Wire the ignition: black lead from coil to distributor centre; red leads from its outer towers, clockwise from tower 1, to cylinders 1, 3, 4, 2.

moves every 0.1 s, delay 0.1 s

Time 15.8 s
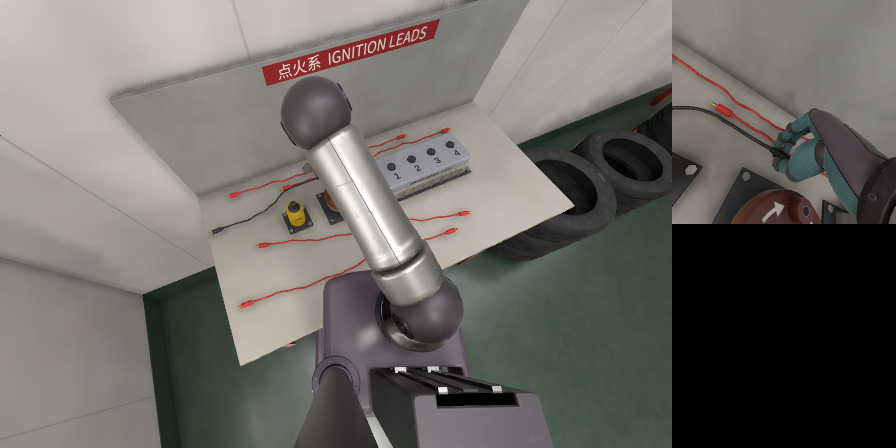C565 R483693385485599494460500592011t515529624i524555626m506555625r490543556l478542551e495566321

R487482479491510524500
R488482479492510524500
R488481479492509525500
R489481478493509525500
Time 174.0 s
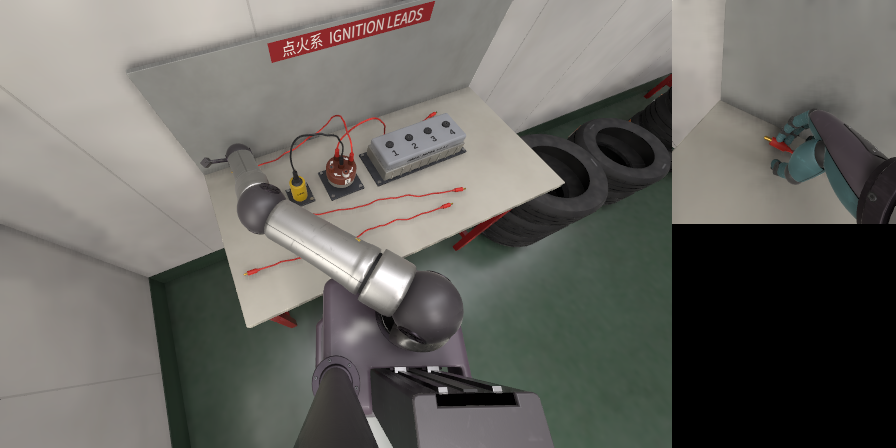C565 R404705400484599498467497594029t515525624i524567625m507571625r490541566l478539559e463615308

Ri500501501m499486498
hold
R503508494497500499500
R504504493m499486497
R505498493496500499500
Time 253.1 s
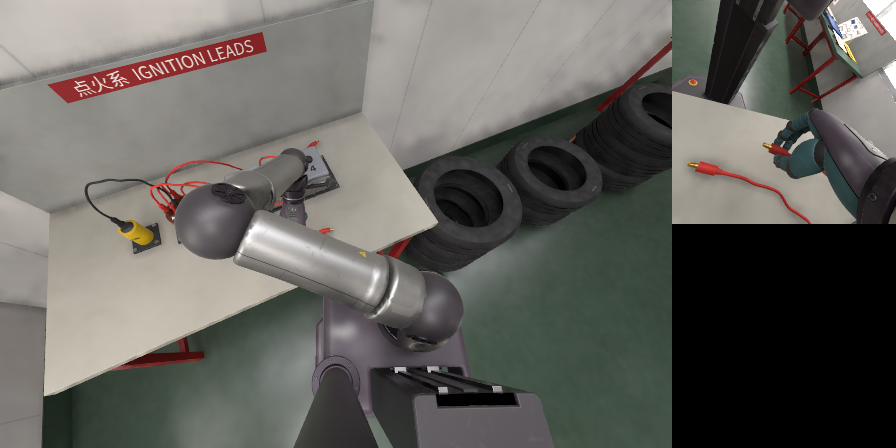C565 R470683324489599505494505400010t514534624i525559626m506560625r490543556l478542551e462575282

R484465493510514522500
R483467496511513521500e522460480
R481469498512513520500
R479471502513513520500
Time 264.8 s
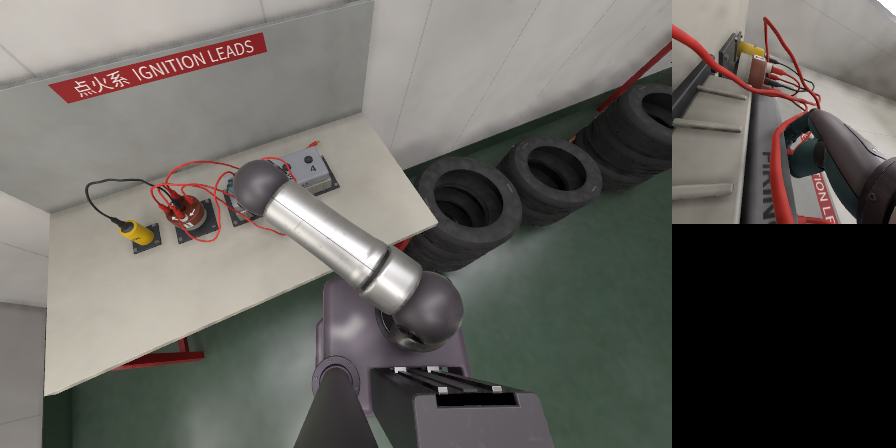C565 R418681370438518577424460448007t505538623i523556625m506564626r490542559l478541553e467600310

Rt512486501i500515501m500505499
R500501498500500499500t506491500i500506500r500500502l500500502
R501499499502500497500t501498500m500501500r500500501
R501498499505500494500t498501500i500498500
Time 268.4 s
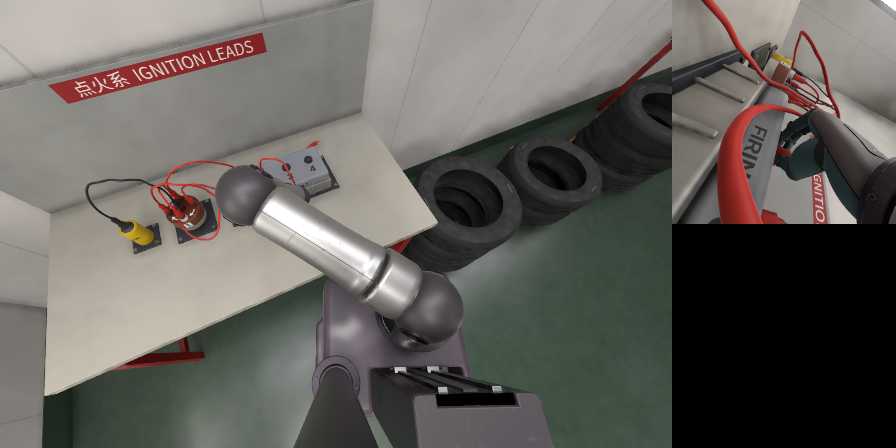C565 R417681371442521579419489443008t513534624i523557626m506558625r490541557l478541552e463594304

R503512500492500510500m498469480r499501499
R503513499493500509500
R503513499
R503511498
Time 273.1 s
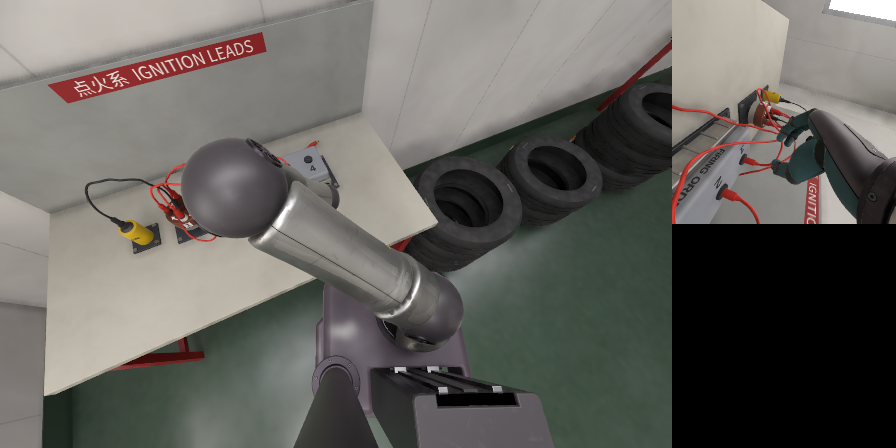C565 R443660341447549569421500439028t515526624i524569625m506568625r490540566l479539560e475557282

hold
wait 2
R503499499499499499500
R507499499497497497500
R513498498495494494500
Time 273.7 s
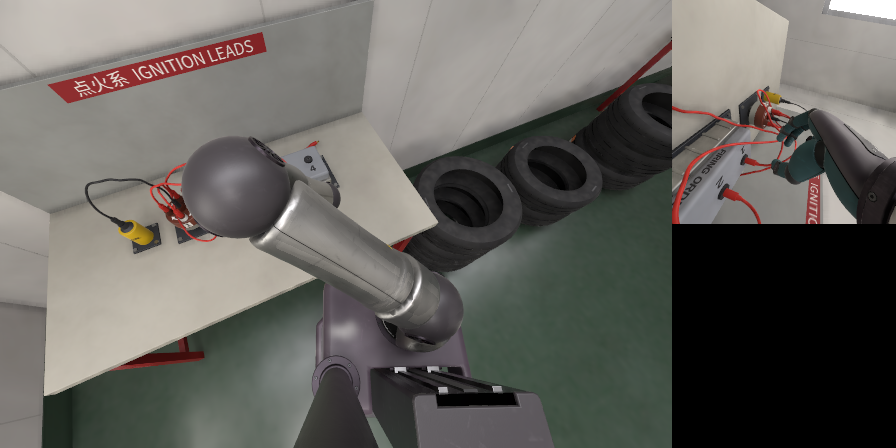C565 R444660341447550568421500439028t515526624i524569625m506568625r490540566l479539560e476556282

R519499496494491492500
R524499495493488488500e508492503
R528499494492486485500e508492501
R530500494493485482500e506492498
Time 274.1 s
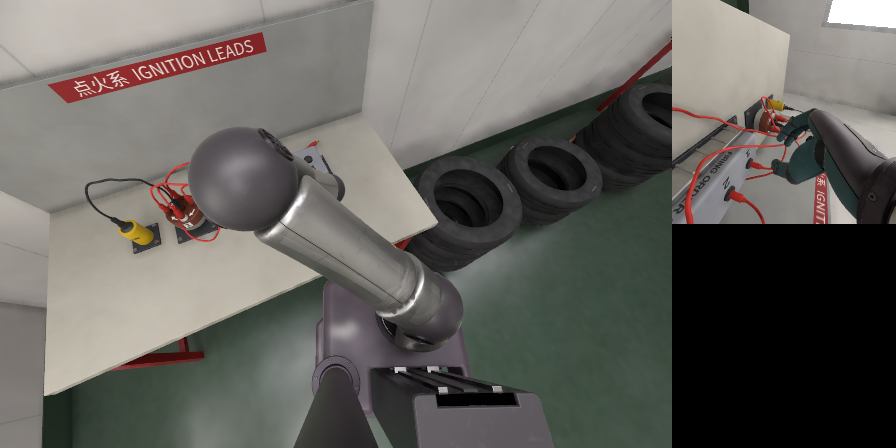C565 R448661340446559560427503432028t515526624i524569625m506568625r490540566l479539560e478554283

R531500494494485480500e506493496
R531501494495485479500e503495493
R530502494496486478500
R530504494497486478500
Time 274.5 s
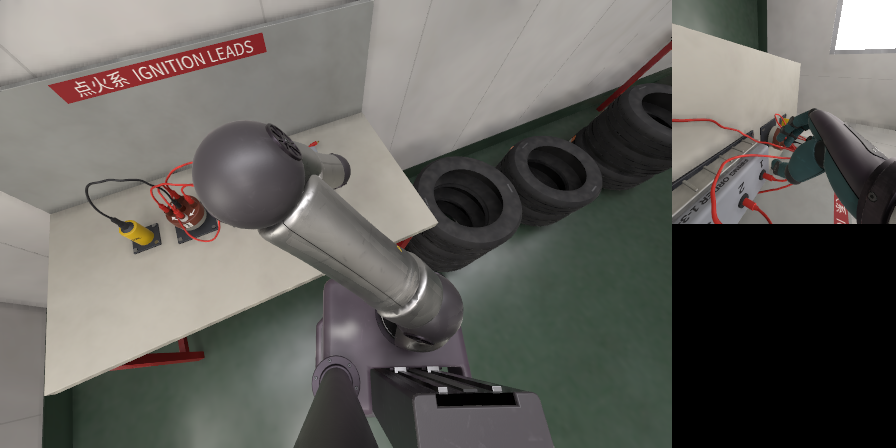C565 R457661338451573548440511421028t515526624i524569625m506568625r490540566l479539560e480552281

R529506494498486478500
R528508495498486478500
R527509496498486478500
R526512497496486478500
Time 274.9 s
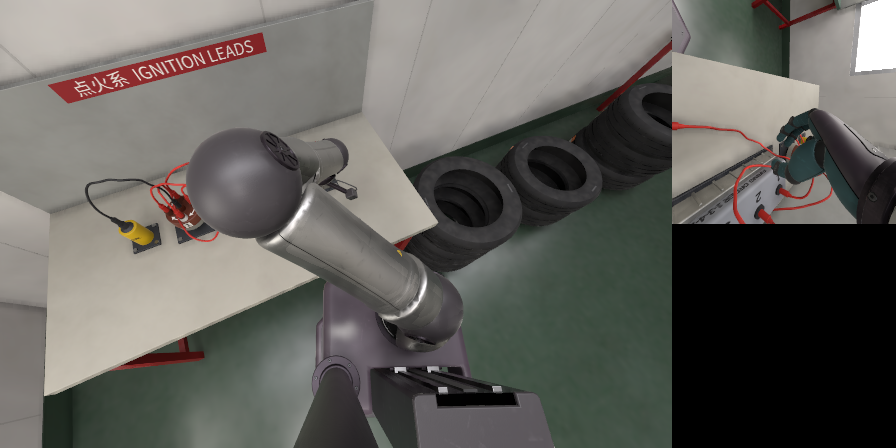C565 R466664336462584539456521413028t515526624i524569625m506568625r490540566l479539560e478553279

R524514498495486479500
R523517499493486479500
R520519501491486480500
R518521502489486481500
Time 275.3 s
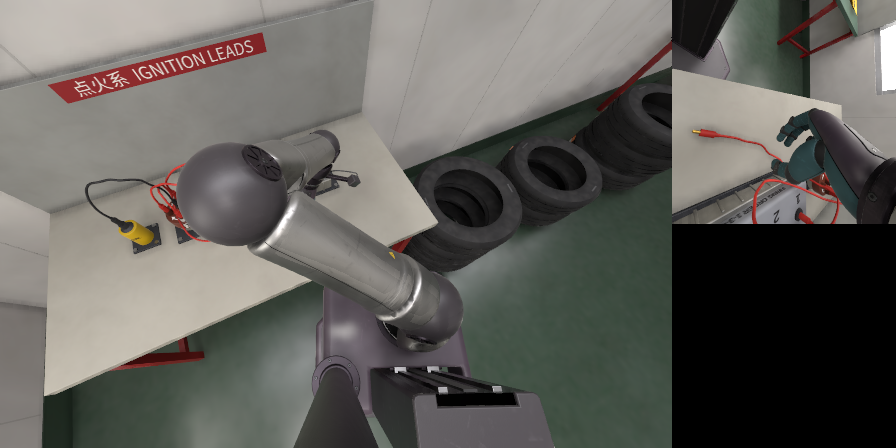C565 R474669335477592530475524406028t515526624i524569625m506568625r490540566l479539560e473559281

R516523502488486481500e476538517
R514525503488486482500
R512526503489486481500
R511528504489486482500
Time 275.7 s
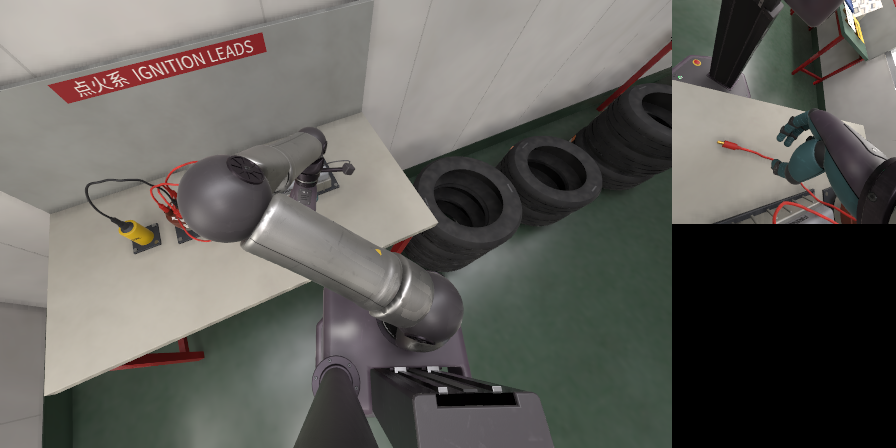C565 R479676335492598516493516401028t515526624i524569625m506568625r490540566l479539560e466571286

R510531504490486482500
R510533505491487484500
R510534505492489486500
R509530504494492490500
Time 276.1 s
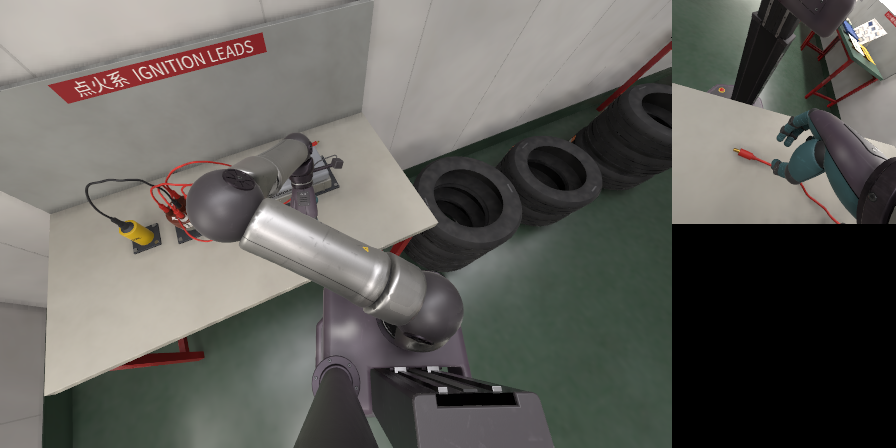C565 R483685337509599506509505401028t515526624i524569625m506568625r490540566l479539560e461584291

R507524503
R505516502
hold
R502503499
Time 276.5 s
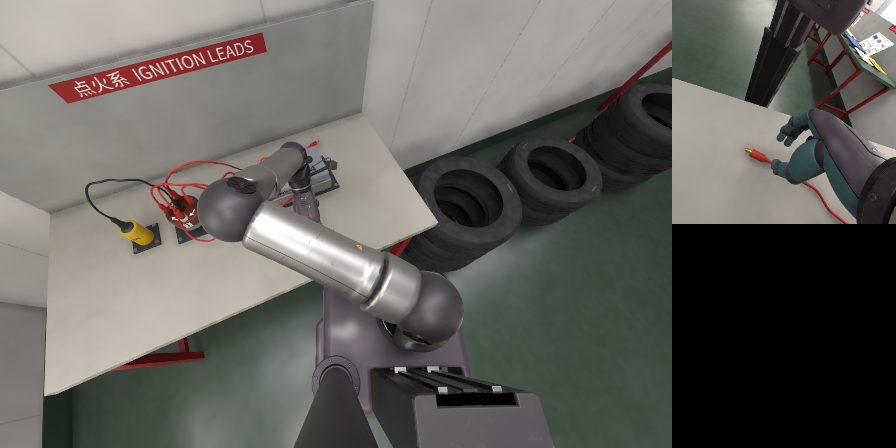C565 R485693338515599502515500401028t515526624i524569625m506568625r490540566l479539560e460591294

hold
hold
R503505499
R506513500500499500500
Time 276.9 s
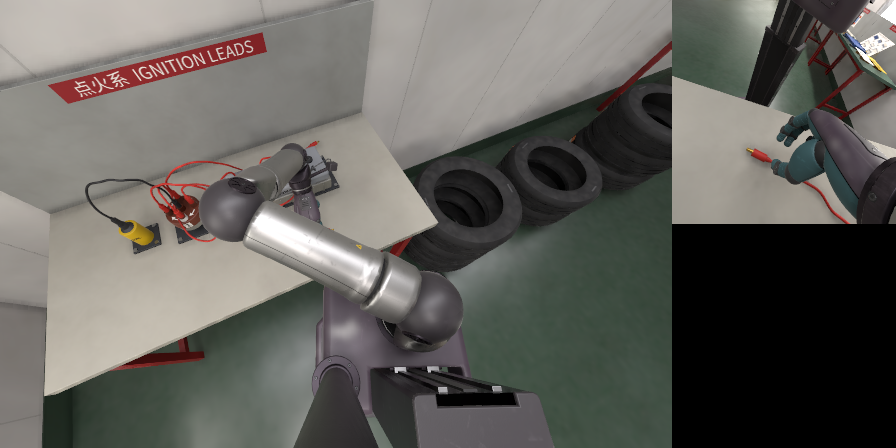C565 R485693338515599502515500401028t515526624i524569625m506568625r490540566l479539560e460591294

R510525500
R513533501
R513535501
R510531500
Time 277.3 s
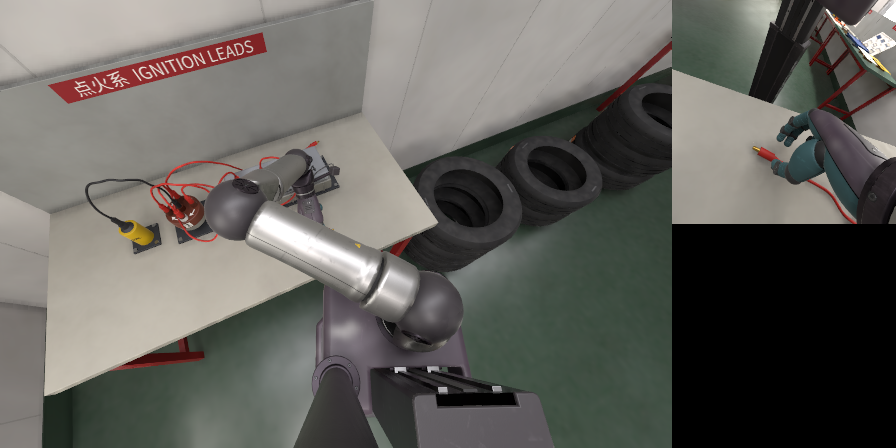C565 R488702338516599502516500401028t515526624i524569625m506568625r490540566l479539560e460596297

R507523499
R504515499
R502508499
hold
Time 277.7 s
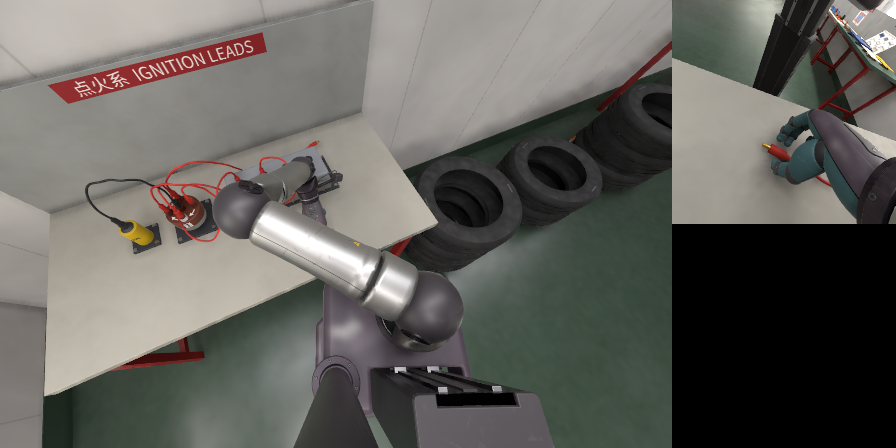C565 R489708338516599502516500401028t515526624i524569625m506568625r490540566l479539560e460600299

hold
hold
Rt500505500i500496500m500495500
R501501500
Ri500496500
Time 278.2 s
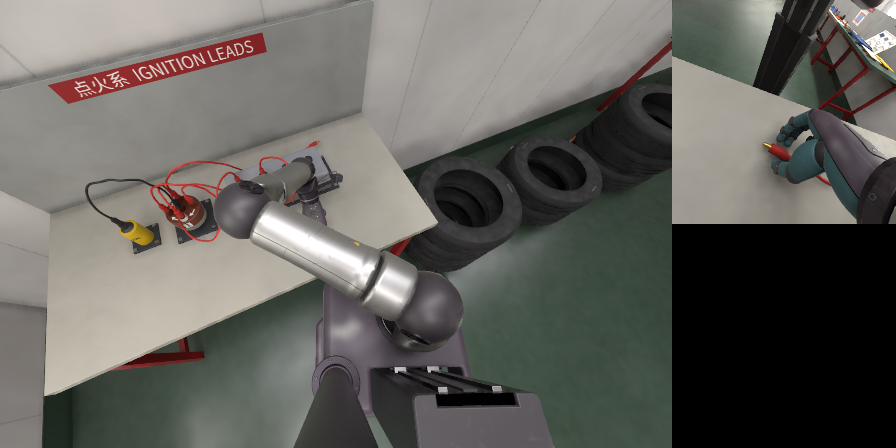C565 R489708338515599502516500401021t515529624i524566625m506565625r490540566l479539560e460601299

Rt500504500i500496500m500496500
Rt500504500i500496500m500496500
R501500499501500500500t500504500i500496500
Rt500502500i500496500m500496501
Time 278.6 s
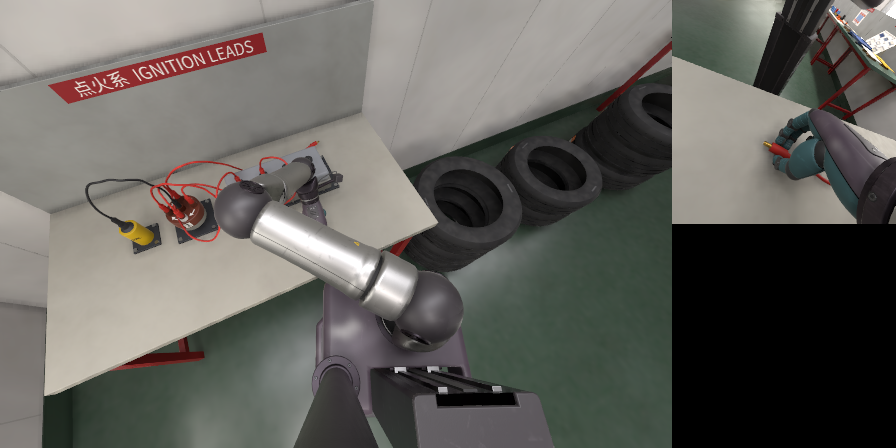C565 R489708338515599502516500401014t515532625i524561625m506561625r490540566l479539560e460601299

Ri499500500m500501500
Rt501508498i499498499m500498499r500500499l500500499
R501501500t501515495i499495498m500496498r500500497l501500497
Rt502517494i499492497m499493497
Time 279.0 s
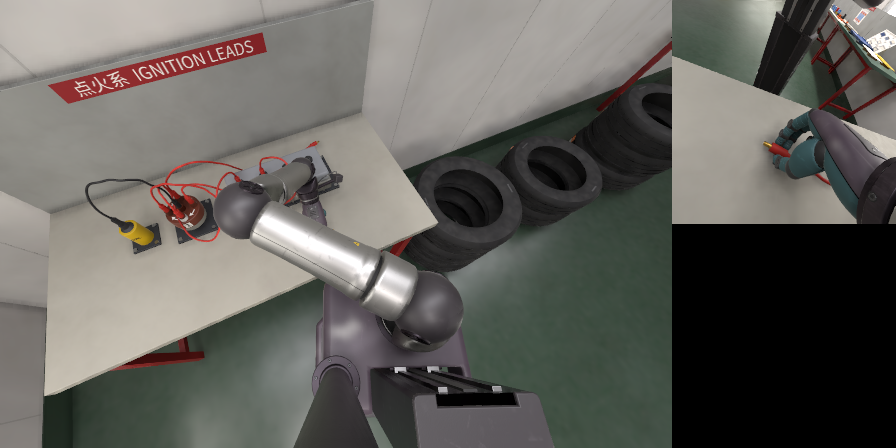C565 R489708338515599503516500401012t515534624i523561625m507561625r490540565l479539558e460601299

Rr500500497l501501497
Rt501515495i499492497m499492497r500500497l501501497
hold
R501498499r500500497l500500498
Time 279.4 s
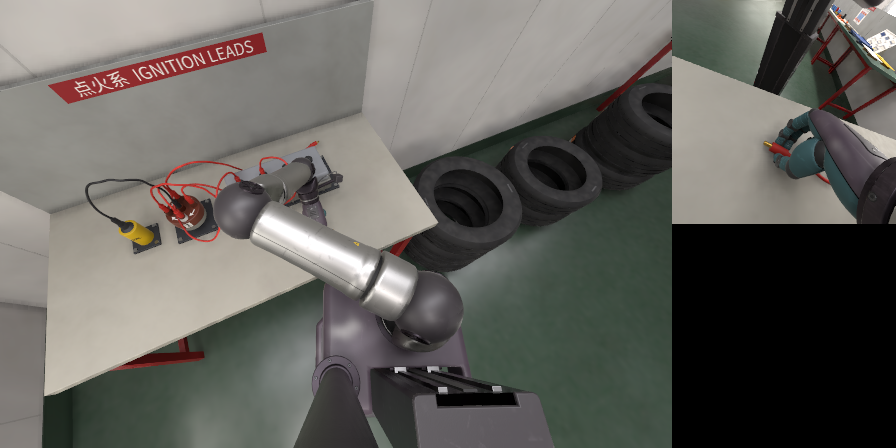C565 R489708338516599503516500401011t515535624i524560625m506561624r490540561l479540555e460601299

R501494499l500500498
R501484499r500501497l500500498
R501473499e499485491
R501468499
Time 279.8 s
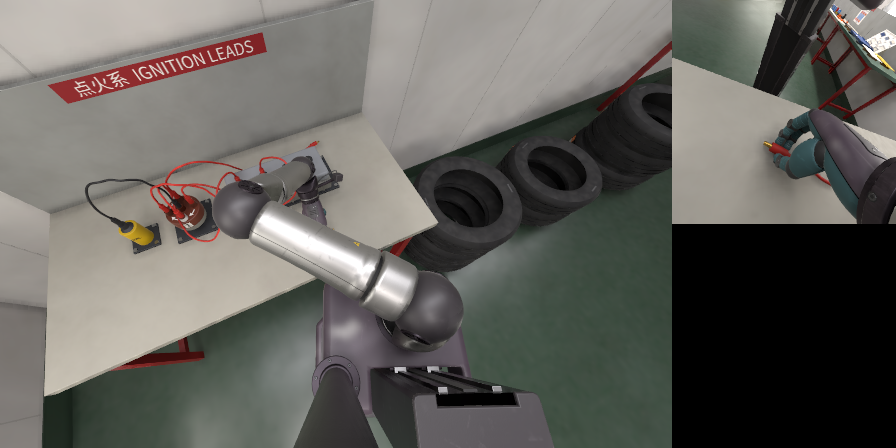C565 R489705338516599503516500401011t515535624i524560625m506560625r490541558l479540552e460598298

R501470499r500501499l500501499
R501479499
R501488499
R501494499r499501499l500501499
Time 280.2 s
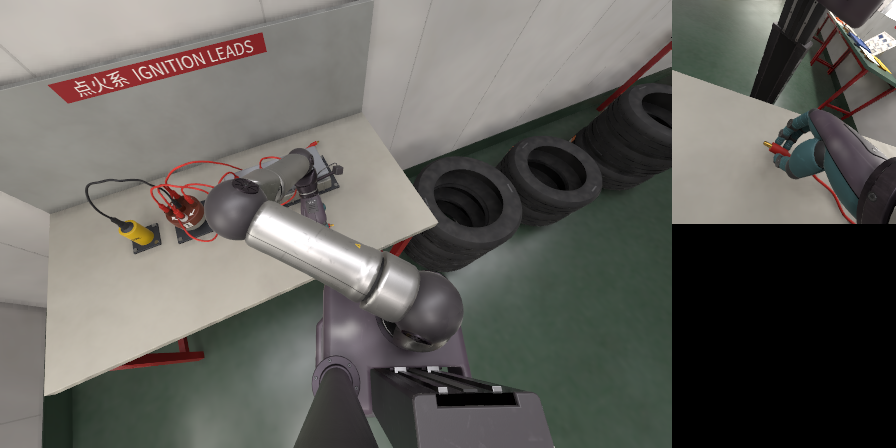C565 R489698338515599503516500401011t515535624i524560625m506560625r490541557l478541552e460594296

hold
hold
hold
R502495499500500502500
R502490499500500505500
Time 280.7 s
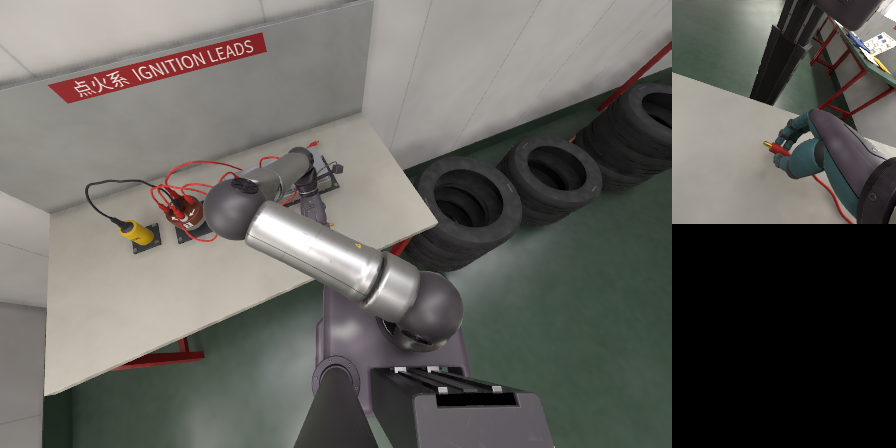C565 R489697338515599503516500401011t515535624i524560625m506560625r490542556l478542551e460593296

R504481498500501510500
R505472498500501514500
R507463498500503518500
R508458499501504521500
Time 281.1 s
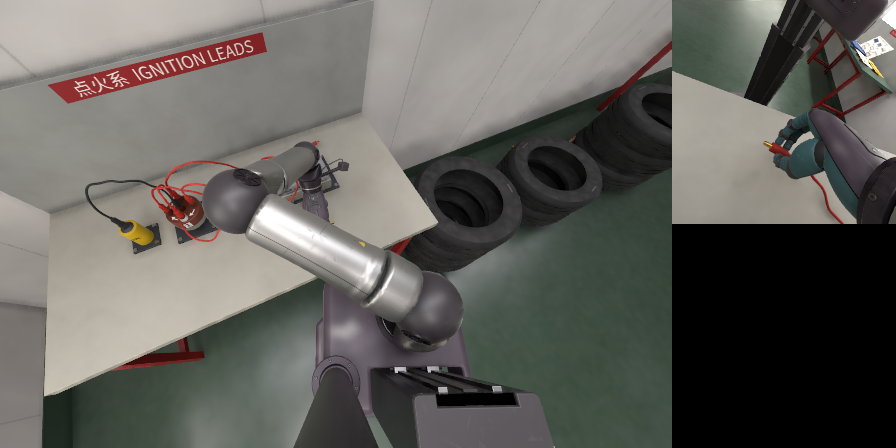C565 R490690338503600503515502401011t515535624i524560625m506560625r490542556l478542551e463585296

R508456500503507523500
R507457501505509523500
R506459503506510523500
R505461505507511522500
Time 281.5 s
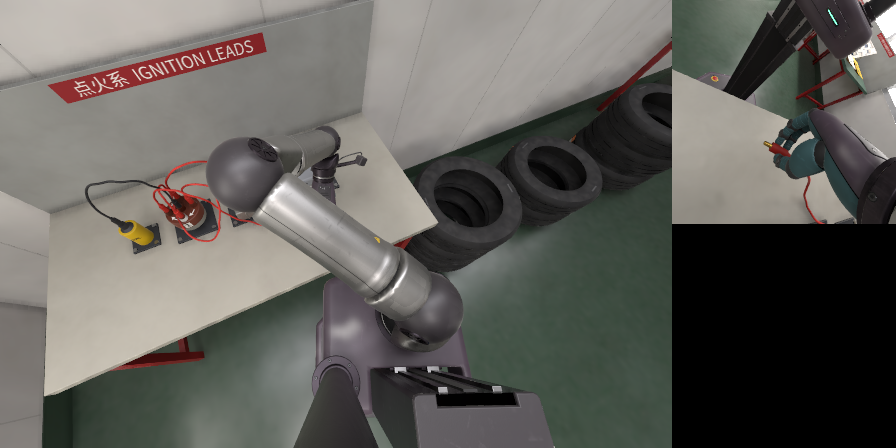C565 R491677339480598507506508401011t515535624i524560625m506561625r490542556l478542551e472570298

R504463509509511522500e529464501
R502465512510511522500
R501467517510510522500
R499469520510510522500
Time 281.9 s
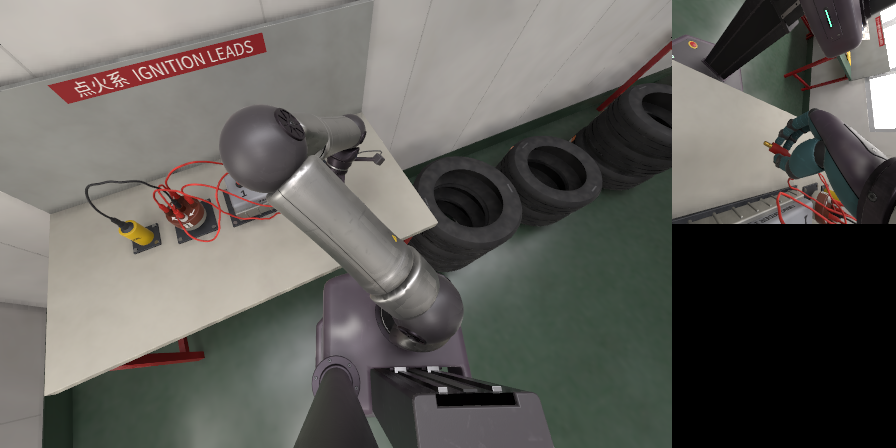C565 R490667343460590519491517402011t515535624i524560625m506561625r490542556l478542551e480559298

R497472525510510522500
R495474530511510522500
R493477534511510523500
R492481537510510523500
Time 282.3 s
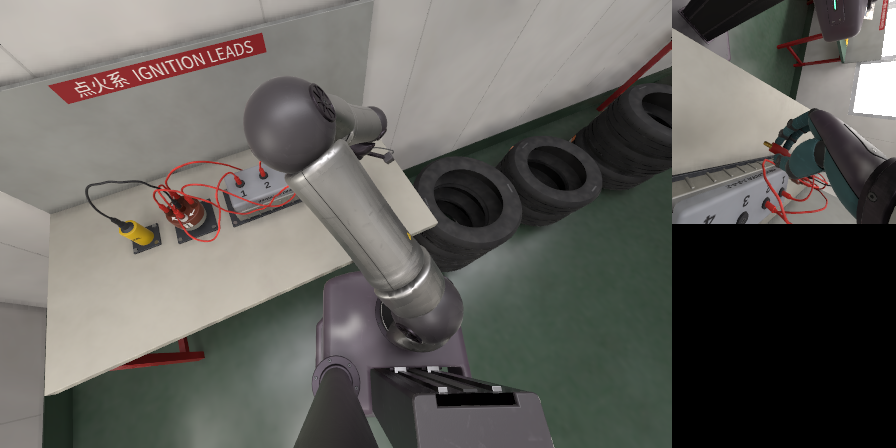C565 R488658352444576533477524406011t515535624i524560625m506561625r490542556l478542551e489554302

R490485540509510523500
R488489541508509523500
R486494542507510524500e514516532
R484498541506510524500
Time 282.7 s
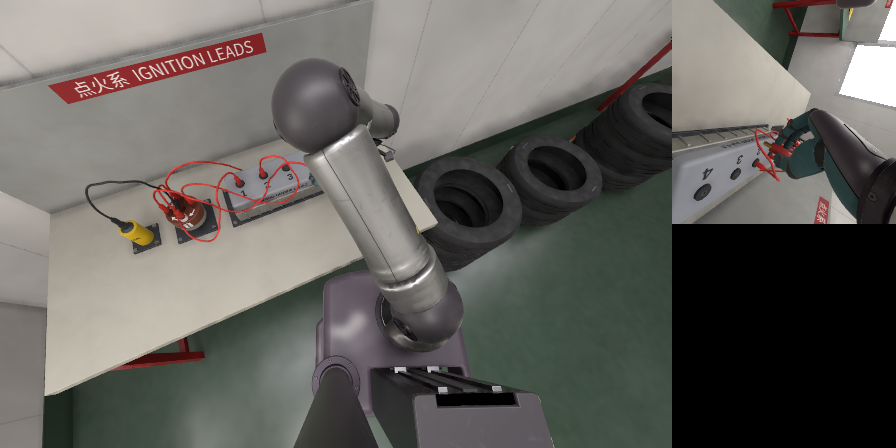C565 R483654364432558545462524411011t515535624i524560625m506561625r490542556l478542551e494556310

R483503540506510524500
R481507538506510524500
R480511535506510524500
R478516532505510524500
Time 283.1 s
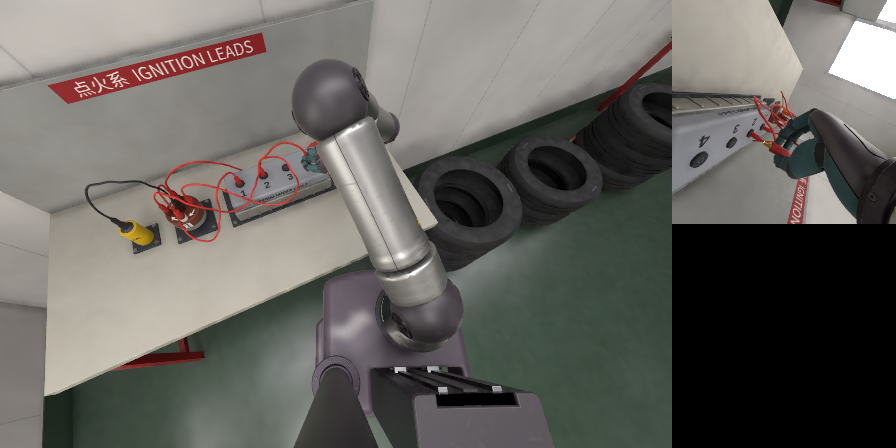C565 R477655377425537555448518417011t515535624i524560625m506561625r490542556l478542551e498563320

R474522529504509523500
R470527527503508522500
R465532522501506518500
R463534517499505514500
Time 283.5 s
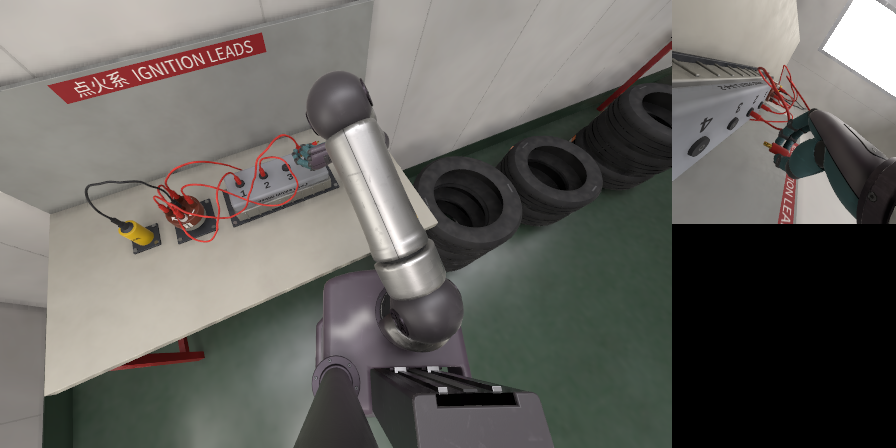C565 R468661386424518562438507422011t515535624i524560625m506561625r490542556l478542551e500575330

R464533510498503510500
R468528504
R477521500
R484513498499500502500
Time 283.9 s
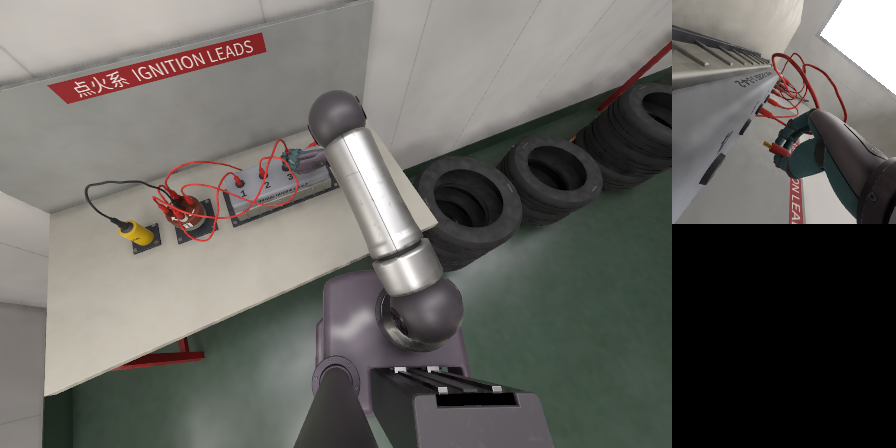C565 R458670389424513564435500424011t515535624i524560625m506561625r490542556l478542551e499585334

R492507498i498493498m500491496r500501499
hold
hold
hold
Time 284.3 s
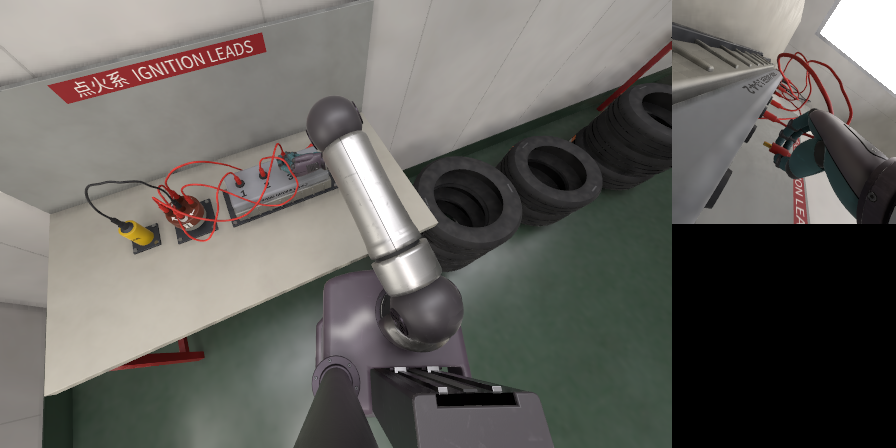C565 R456672389424512564436499424011t515535624i523560625m506560624r490543556l478542551e498587334

hold
R501501499
R501504499
R501507498499500500500
R501510498
R501511498498500500500
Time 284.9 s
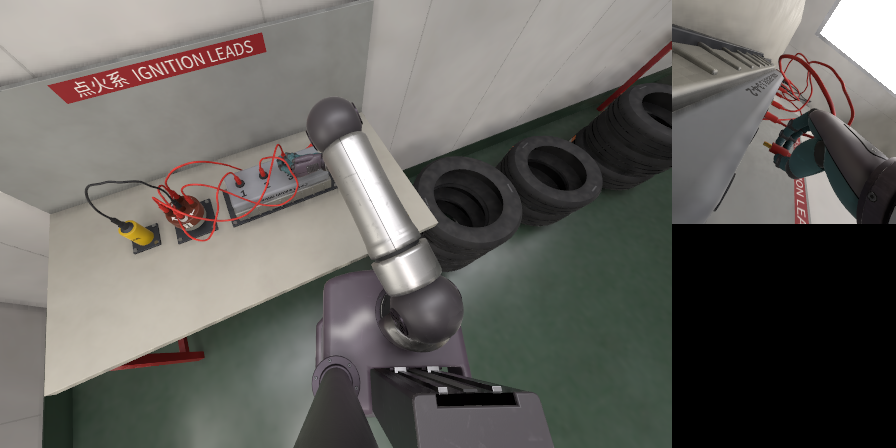C565 R456674388424513564436499423011t515535624i523560625m506560624r490543556l478542551e498589335

R501512498
R501511498
R501510498499500500500
R501508499
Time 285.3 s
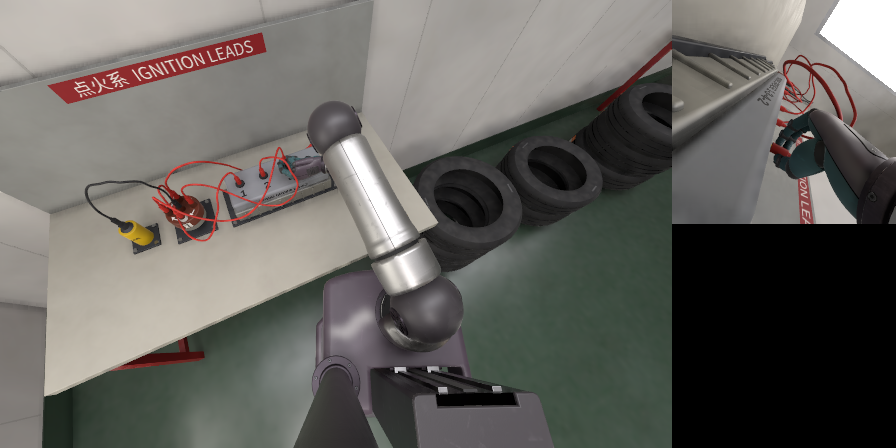C565 R456677388424514564436498423011t515535624i523560625m506560624r490543556l478542551e498591336

R502506499
hold
hold
hold
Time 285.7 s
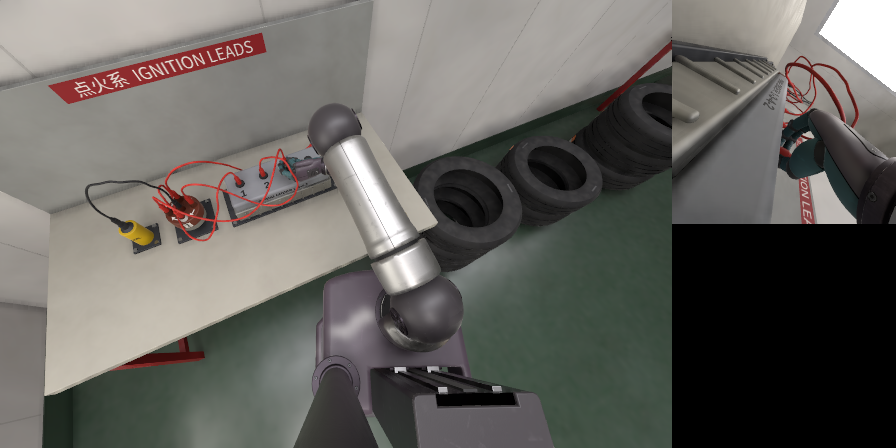C565 R456679388424513563436497423010t513535624i523560625m506560624r490543556l478542551e498593337

hold
R501500499
R501495499
R501488499t505515495i500493498
R501482499e496487494
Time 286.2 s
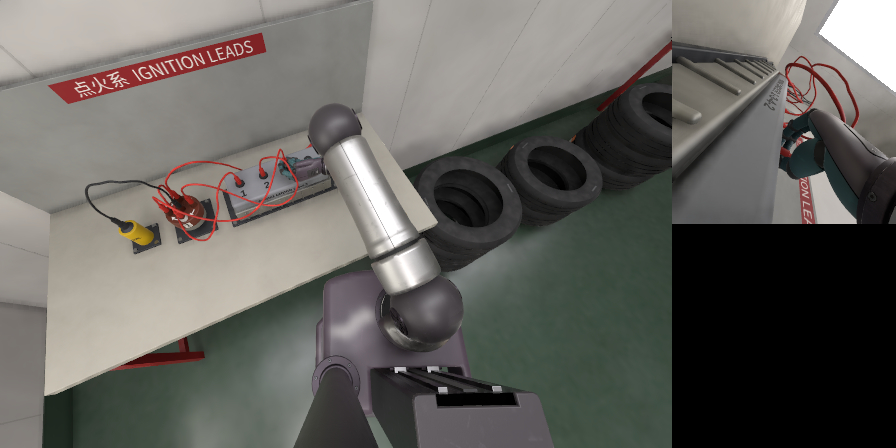C565 R456678388424514563436497423010t513535624i523560625m506560624r490543556l478542551e498592336

R501479499
R501481499
hold
R501493499
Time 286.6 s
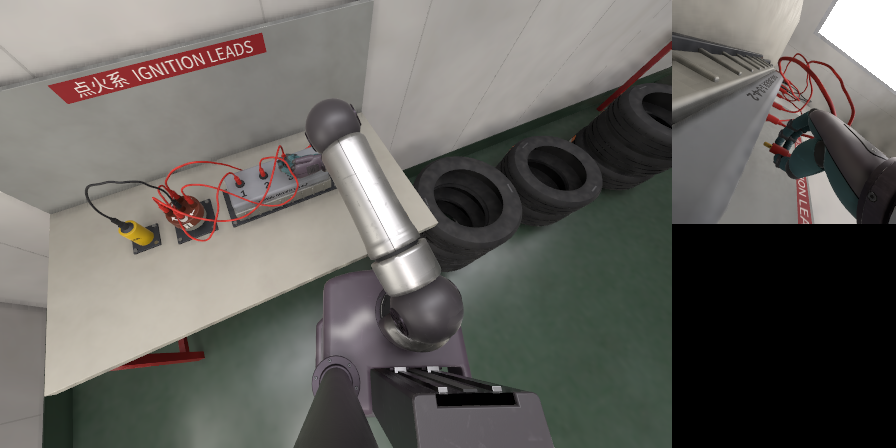C565 R456673388424514563436497424011t515535624i524560625m507560624r490543556l478542551e498588334

Rt502517494i499492497m499493497
hold
hold
hold
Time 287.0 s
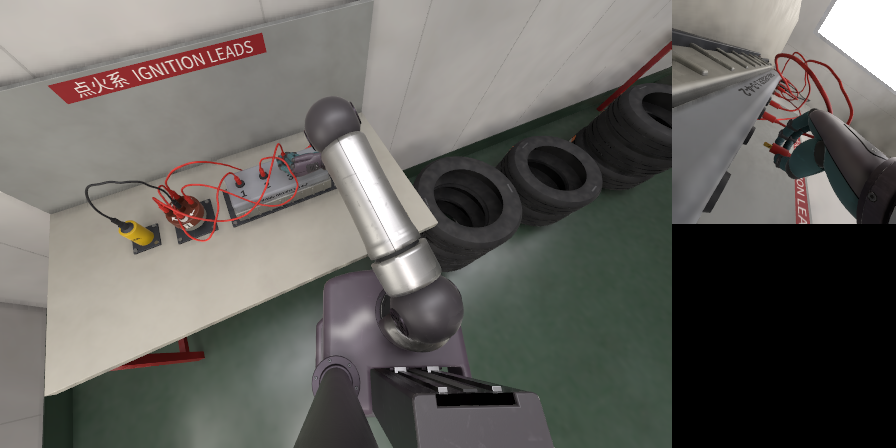C565 R456672388424514563436497424010t514535624i524560625m506560624r490543556l478542551e498587334

R501501499
R501503499
R501507498
R502510498
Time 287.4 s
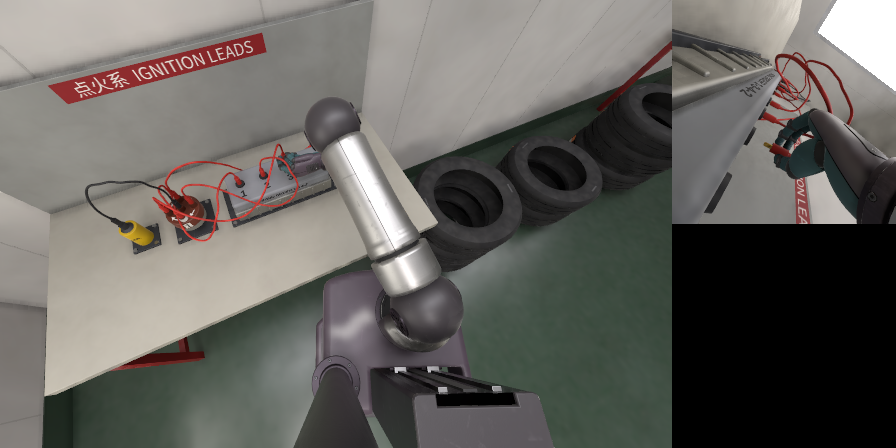C565 R456673388424514563436497424010t514535624i524560625m506560624r490543556l478542551e498588334

R502512498499500500500
R502513498
R501512498
R501511498
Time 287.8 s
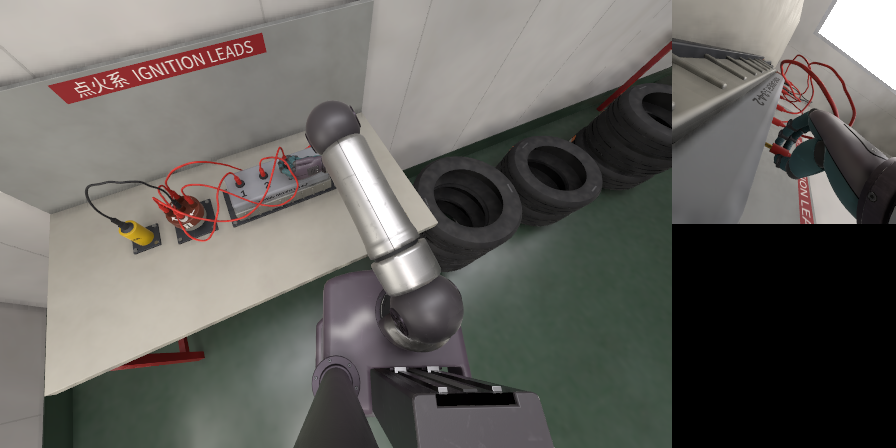C565 R456677388424515563436497424010t514535624i524560625m506560624r490543556l478542551e498591335

R501508499
R501506499
R501504499
R501503499500500499500
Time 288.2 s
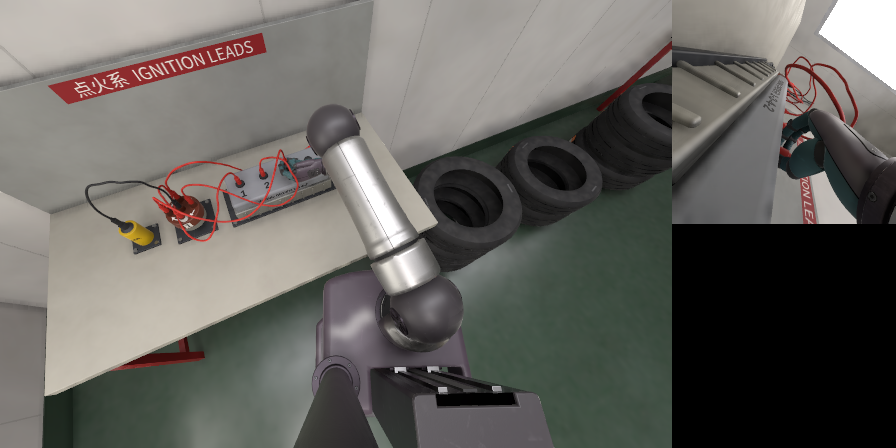C565 R456679388424515563436497423010t513535624i524560625m506560624r490543556l478542551e498593336

R501502499
hold
hold
R501502500495500499500t507530486i497486495m499485493r500500501l501500501
R501504501490501498500t510546471i496477489m499476487
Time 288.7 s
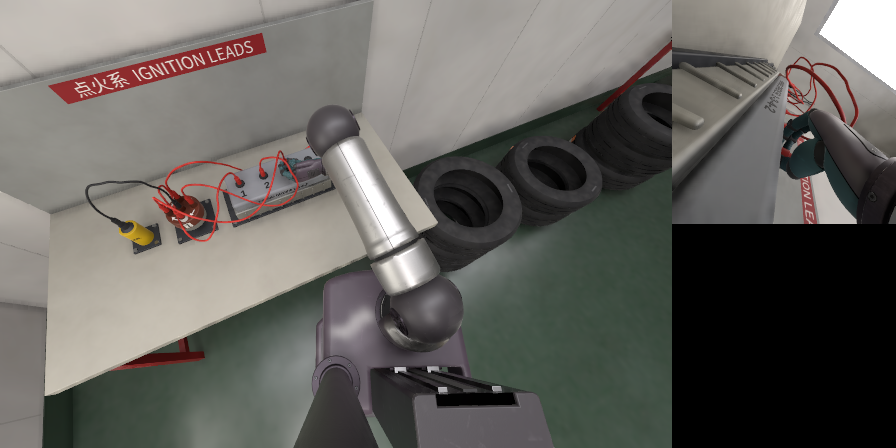C565 R456679388424515563436497423010t513535624i524559625m506561624r490543556l478542551e497593336

R501507501488501500500t513552462i495472486m499472484
R501509501488501503500i496472485m499472483
R502511500488501506500t514551462i497472485r500500499
R503511500489501508500m498471482l500500499
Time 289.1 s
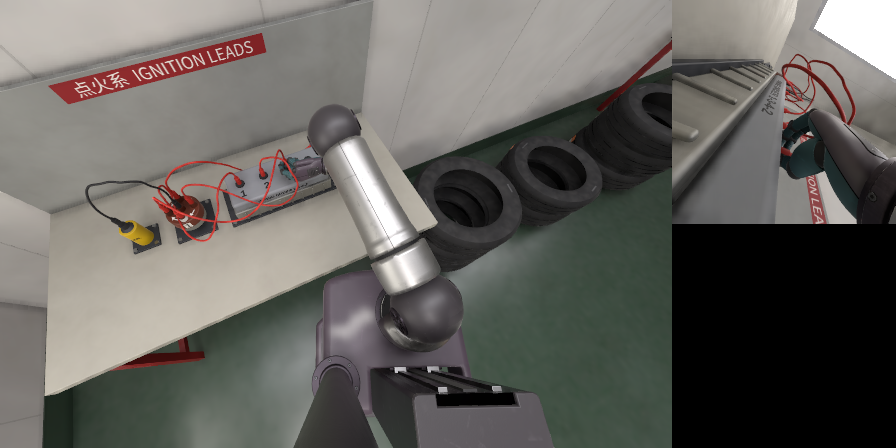C565 R456681388424521562435488425008t511537623i524558624m506561625r490543557l479542552e499594338

R503512499489501507500i495474486
R503513499491501506500
R503514499493501504500t515550463i495474486m498471483r500501500
R503514499495500502500
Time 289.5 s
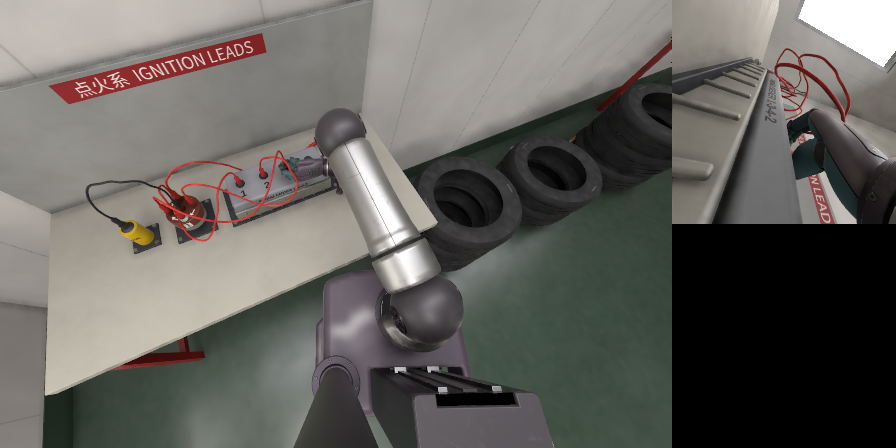C565 R456682389423520560437475427006t508539622i523557624m507563625r490543556l478542551e502598340

R503513499
hold
hold
R502510500499501498500t519547465m499468481
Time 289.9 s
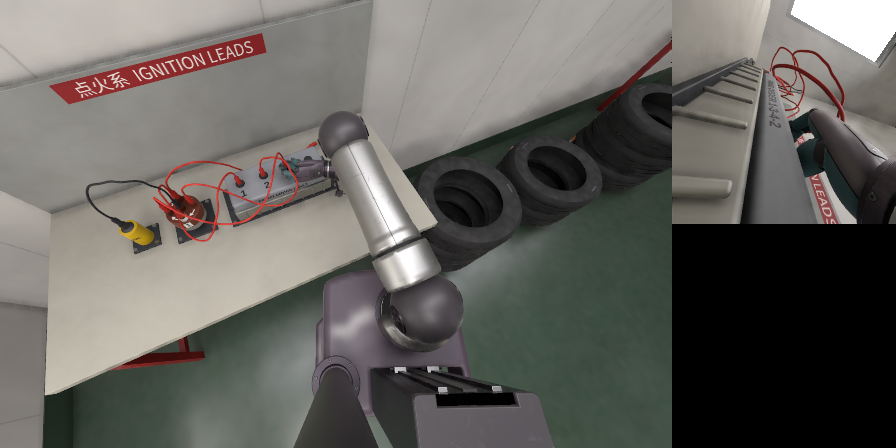C565 R456683388422520559438471427005t504540621i523556624m505564626r490543556l478542551e502600341

hold
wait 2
R502502499500500499500
R501495499500500500500
R501493499
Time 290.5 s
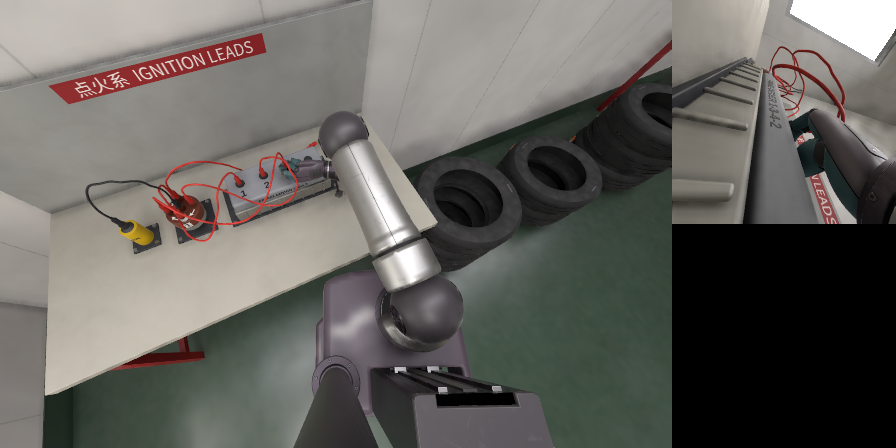C565 R456683388422520559438470427004t505540621i523555624m506563626r490543556l478542551e503599341

hold
hold
hold
hold
